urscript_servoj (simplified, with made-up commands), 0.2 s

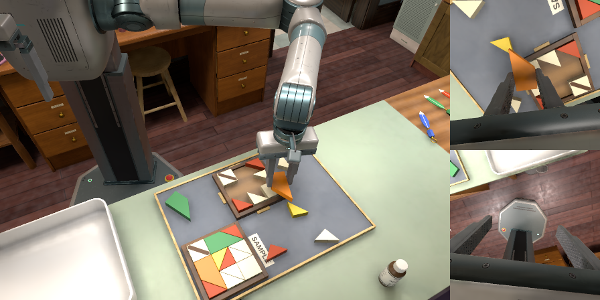R joints 109 11 -72 121 -63 98 -65, 362 23 319, 0 0 -100, 0 -100 0, 128. L joints -38 89 34 108 87 -87 23, 432 605 81, 0 1 -100, 9 -100 -1, 42. Torso joints 724. Base. Camera 923 447 776, -65 3 -76, 4 100 0
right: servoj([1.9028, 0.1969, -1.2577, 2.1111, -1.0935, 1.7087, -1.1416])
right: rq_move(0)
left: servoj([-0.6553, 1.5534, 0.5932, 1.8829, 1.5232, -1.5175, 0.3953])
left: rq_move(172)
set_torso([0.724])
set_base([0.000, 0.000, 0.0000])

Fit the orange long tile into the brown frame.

right: servoj([1.9016, 0.1961, -1.2559, 2.1115, -1.0940, 1.7099, -1.1400])
left: servoj([-0.7738, 1.6415, 0.6287, 2.0407, 1.5489, -1.4183, 0.8316])
left: rq_move(184)
set_base([0.000, 0.000, 0.0003])
